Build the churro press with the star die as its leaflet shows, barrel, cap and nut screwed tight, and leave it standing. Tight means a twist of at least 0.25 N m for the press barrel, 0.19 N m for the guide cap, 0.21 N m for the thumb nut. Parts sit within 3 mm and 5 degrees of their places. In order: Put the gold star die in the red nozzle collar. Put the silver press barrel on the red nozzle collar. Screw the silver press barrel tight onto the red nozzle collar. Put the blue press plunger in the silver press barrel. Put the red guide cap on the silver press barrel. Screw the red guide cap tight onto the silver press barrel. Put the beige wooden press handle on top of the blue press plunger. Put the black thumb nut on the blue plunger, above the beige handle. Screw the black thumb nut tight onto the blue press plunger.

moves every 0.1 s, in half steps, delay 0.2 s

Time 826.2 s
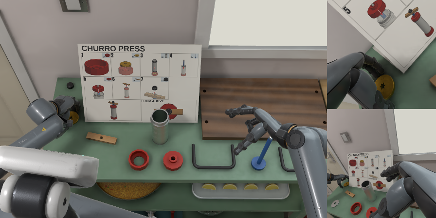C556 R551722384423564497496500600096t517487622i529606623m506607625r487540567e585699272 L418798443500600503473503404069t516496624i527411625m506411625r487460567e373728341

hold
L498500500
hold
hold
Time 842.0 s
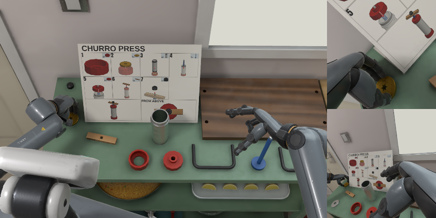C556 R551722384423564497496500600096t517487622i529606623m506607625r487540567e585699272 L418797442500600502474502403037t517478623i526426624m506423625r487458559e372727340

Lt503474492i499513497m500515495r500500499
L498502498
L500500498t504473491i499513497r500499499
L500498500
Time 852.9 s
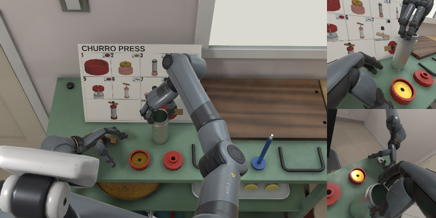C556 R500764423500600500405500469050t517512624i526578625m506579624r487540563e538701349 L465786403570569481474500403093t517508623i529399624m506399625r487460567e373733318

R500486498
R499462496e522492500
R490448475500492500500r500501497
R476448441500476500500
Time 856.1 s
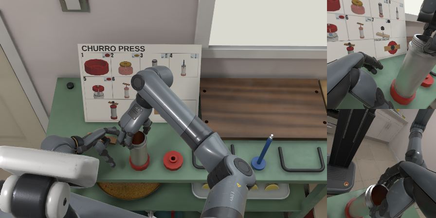C556 R482758399500600500424500435050t517512624i526578625m506579625r486542557e543708343 L465786403570569481474500403093t517508623i529399624m506399625r487460567e373733318

R502502500500586500500
R504504497500600500500
R502504498500602500500
R500504498500602500500
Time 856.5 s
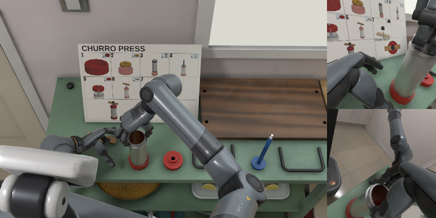C556 R482759399500600500401500486050t516512624i526578625m506579625r486542557e552716332 L465786403570569481474500403093t517508623i529399624m506399625r487460567e373733318

R498504500502604500500e506550426
R498504500502602498500
R498504498500602500500
R498506498500602500500e443558449
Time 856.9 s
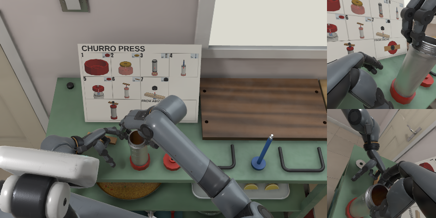C556 R482758399500600500419500559050t516512624i526578625m506579625r486542557e555726317 L465786403570569481474500403093t517508623i529399624m506399625r487460567e373733318

R500506498500604498500
R500506500500604498500t504523496
R498506498500604498500e427524500
R498504498499604496500e457496537
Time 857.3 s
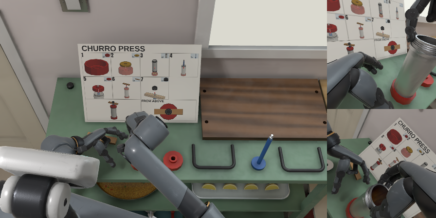C556 R482758399499600500483500599050t516512624i526577625m506579624r486542557e540737308 L465786403570569481474500403093t517508623i529399624m506399625r487460567e373733318

R500504500499598496500e469482556
R503504504500578498500
R500504500500554498500e455498522
R500504498500530498500
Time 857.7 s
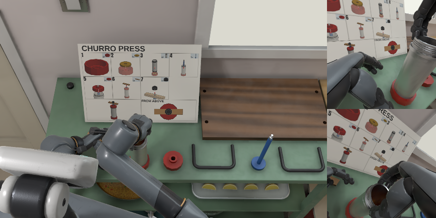C556 R481759400499600501550500587050t517512624i526578625m506579624r486542557e531736316 L465786403570569481474500403093t517508623i529399624m506399625r487460567e373733318

hold
hold
R500504498498500498500t502522497
hold
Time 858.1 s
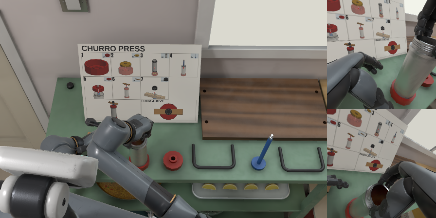C556 R481759399499600501561499579050t518512624i526578625m506579624r486542557e527736317 L465786403570569481474500403093t517508623i529399624m506399625r487460567e373733318

hold
R502504498t501517498i499491499m500492499 L515510495
R502502498498494500500t500506500i500497500m500497500 L531518491
R502502498498478500500t500499500i500501500m500501500 L541522489
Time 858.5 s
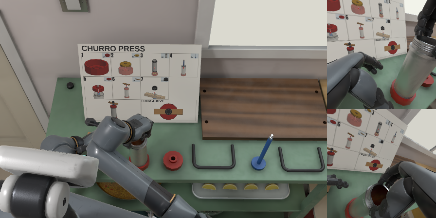C556 R481759399500600501561499579050t518512624i526578625m506579625r486542557e527736317 L466787402570569481474500404093t517508623i529399624m506399625r487460567e374733318

R502502498498458498500t500499500i500501500m500501500 L541524489
R502502500500432500500t500499500i500502500m500502500 L537522490
R502502500500412500500t500498500i500502500m500502500e589482486 L531516491
R502500500500402500500t499495500i501506500m500506500r500499502 L527514492
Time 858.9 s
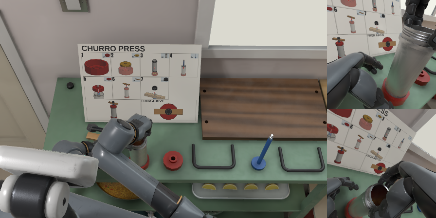C556 R481759399500600500535500594054t518509624i527580625m506581625r486542557e536735315 L474792400570569481474500403093t517508623i529399624m506399625r487460567e381737317

R500500500498398500500t499493500i501509500m500508500r500499505 L523512494
R500500502498398502500t499496500r500498506 L521510494
R500498502500398502500r500499506 L517508495
R500496500500400502500i500501500r500499505 L512504496
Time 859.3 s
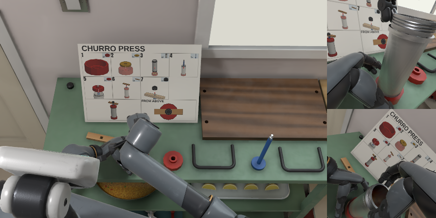C556 R482759399501600499462501592068t517504624i527588625m506588625r487541561e554727315 L480794399570569481474500403093t517508623i529399624m506399625r487460567e386740316

R500496500498400502500t500501500r500500504
R500498502498400502500
R498498502498400502500
R498498500498400502500
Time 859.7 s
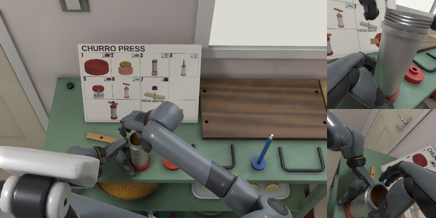C556 R482759399501600500409501541069t517504624i527589625m506589625r487540566e563713325 L481795398570569481474500403093t517508623i529399624m506399625r487460567e388740316

R498496500498400502500
R498496500498398502500
R498496498500398500500
R498498498500398500500
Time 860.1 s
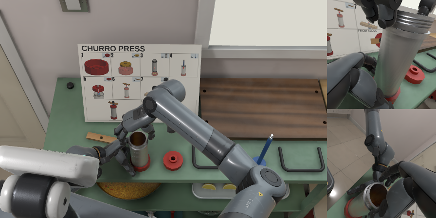C556 R482759399500600500405500468068t517504624i527589625m506589625r487540566e555705339 L481795399570569481474500403093t517508623i529399624m506399625r487460567e388740316

R498498498498402500500
R498498498498418500500
R498498498498438498500
R500498500500466498500
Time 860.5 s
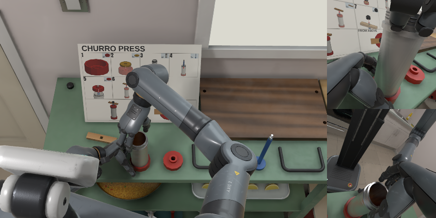C556 R481759399499600500448500415068t517504624i527589625m506589625r487540566e539699350 L481795399570569481474500403093t517508623i529399624m506399625r487460567e388740316

R502498500500488500500
R502500500500498500500
hold
L500502500
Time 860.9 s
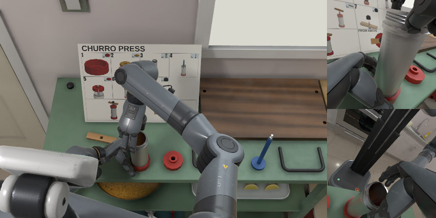C556 R481759399500600500461500408068t517504624i527589625m506589625r487540566e535697351 L481795399570569481474500403093t517508623i529399624m506399625r487460567e388740316

L498504500
L500508500
L500510500
L500500500
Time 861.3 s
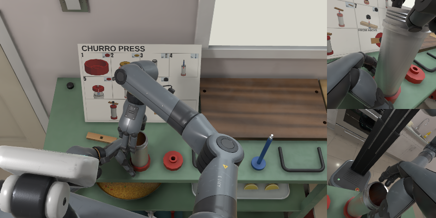C556 R481759399500600500461500408068t517504624i527589625m506589625r487540566e535697351 L481796399570569481474500403093t517508623i529399624m506399624r487460567e388740316

hold
hold
hold
hold
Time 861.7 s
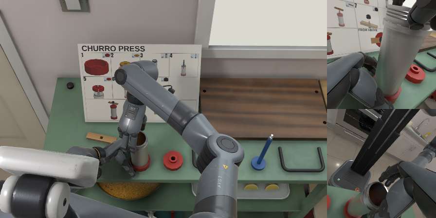C556 R481759399500600500461500408068t517504624i527589625m506589625r487540566e535697351 L481796399570569481474500403093t517508623i529399624m506399625r487460567e388740316

hold
R506500497i500499500m500499500 L506498497t500499500i500502500m500501500
R509500494500502500500t500506500i499494500m500493500 L510498496t500493500i499508500m500507500
R507500495500506500500t500511500i499488500m500488500 Lt500488500i499513500m500512500
R504498497500510500500t500511500i499489500m500489500 Lt500488500i499512500m500512500
R500500500500522500500t500503500i500499500m500499500 Lt500489500i499505500m500511500
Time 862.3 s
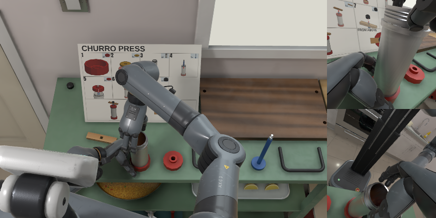C556 R482759398500600500460500408062t517507624i527586625m506585625r487540566e537698351 L482795398570569481474500403084t517504624i528404625m506403625r487460567e389741315

R498500500500540500500t501512499i500498500m500496499r500500498 Lt500495500i500501500m500505500
R500500500500566500500t502525496i499491499m500490497r500500497 Lt500494500i500504500m500502500
R502502500500588500500t503531494i499486498m500485496 Lt501481499i499510500m500508499r500499498
R502500500500598500500t503529494i499486498r500500497e578526443 Lt502468496i499516500m500514498r500500497
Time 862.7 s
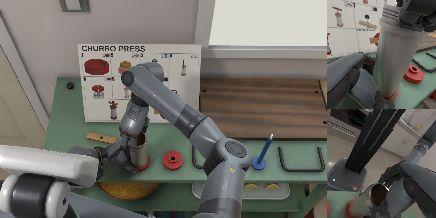C556 R482759398500600500440500420052t516513624i527581625m506581625r487540566e544701347 L482795398570569481474500403068t517495624i527411625m506411625r487460567e389740316

R502500500502600500500t504532492i498481497m500481495r500500497 Lt503465495i499517499m500516497
R500502502502600500500 Lt503465494i499519499m500517497r500500497
R502502502502600502500r500500497 L500500500m500518497r500500497
R502502502502600502500t503530493i499483497m500482496 Lt504466494
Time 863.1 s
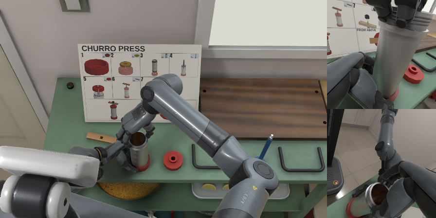C556 R483759398501600500402501481049t516515624i527580625m506580624r487540562e560707334 L482795398570569481474500403064t516493624i527412625m506412625r487460564e388740316

R502502500502600500500t503528494i499484497m500484496r500501497e520542436 Lt504467495m500517497r500500497
R500502500500602500500t503525495i499486498m500486497 Lt503470496i499517499m500516498
R500504500502602500500t503522496i499488498m500488497r500501498 Lt503473497i499516499m500515498r500499497
R500504500502600498500t503520497i499489499m500489498r500501498 Lt503475497i499514499m500513498
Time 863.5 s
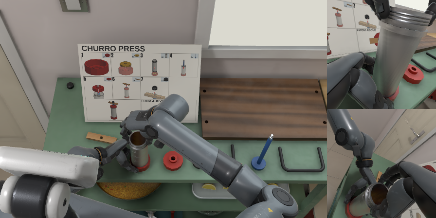C556 R483759398500600499415500553049t516514624i527579625m506580624r487541559e565715321 L482795398570569481474500403064t516492624i527412625m506412625r487460560e388741316

R502504500502600498500t502519497i499490499 Lt502477498r500499498
R502504500502600498500r500501499 Li499513500r500499498
R500504500500600498500t502521497i499488499m500488498
R500504500500602498500t502525495i499486498m500486497 Lt502474497i499514499r500499499
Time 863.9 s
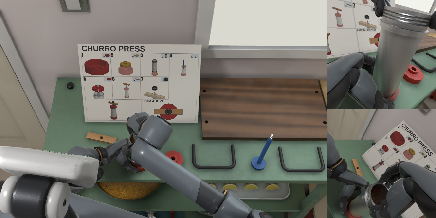C556 R483759398499600500475500597050t517513624i527580625m506580625r487542556e553729314 L482795398570569481474500403064t517493624i527412624m506412625r487459558e389741316

R500504500499598496500t502527495i499485498m500485497 Lt503468496i499517499m500516498
R500504498499578496500t502528495 Lt503466494i499518498m500517497r500499500
R502502498499556496500i499486498 Lt503465494i499519499
R502502498499530496500t503527495i499487498m500487497
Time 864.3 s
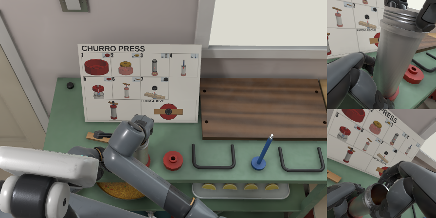C556 R483759398499600500545501589050t517513624i526579625m506579625r486543556e533735316 L482795398570569481474500403064t517493624i527413625m506412625r486458556e389741315

Rt503526495 Lt503466494i499518499
Rt502525495i499488498 Lt503468495i499517499m500516497
Rt502524496m500488497 Lt503470496i499516499m500515498
Rt501518498i499491499m500491498 Lt503473496i499515499m500514498
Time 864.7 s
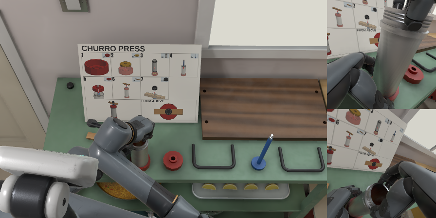C556 R483759398500600500561500579050t517513624i526579625m506579625r486543556e529736317 L482795398570569481474500403064t516493624i527413625m506412624r486457556e389741315

Rt500506500i500497500m500497500 Lt503474497i499514499m500513498
R502502500500496500500t500499500i500501500m500501500 Lt503475497
R502502500500478500500t500499500 Lm500512498
R502502500500458500500t500499500i500502500m500502500e547494492 Li499513500
R502502500500432500500t500498500i500502500m500503500 Lt502476498
R500502502500410500500t500496500i501506500m500506500r500499502
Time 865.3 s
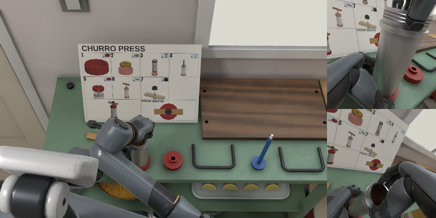C556 R483759398500600500552500585054t517510624i527581625m506581625r486543556e534735316 L482795398570569481474500403064t517493624i527413624m506412624r486457556e389741315

R500500502500402500500t500493500i501508500m500508500r500499505e592466491 Lt502475497
R500498500500400500500t500495500i501506500r500497506 Lt503472496i499515499m500513498
R498498500498398502500r500498506 Lt503466495i499517499m500516498
R498498500498398502500r500499505 Lt503465494i499518498m500517497
